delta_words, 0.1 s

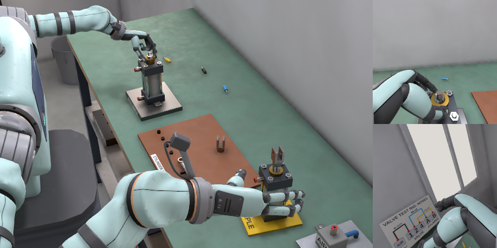R 112 575 566, 56 39 73, 80 -4 -59, 81, tips 13 -10 103, 18 89 104, 3 90 105. L -144 881 1464, 43 78 -46, -73 -1 -69, 18, tips 13 -18 105, 13 -59 105, 6 -38 53. Base. Camera 1066, -2 62 78, 100 3 0

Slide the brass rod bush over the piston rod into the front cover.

R right 0 L down 5 close 15t502483496i502517495m500500500
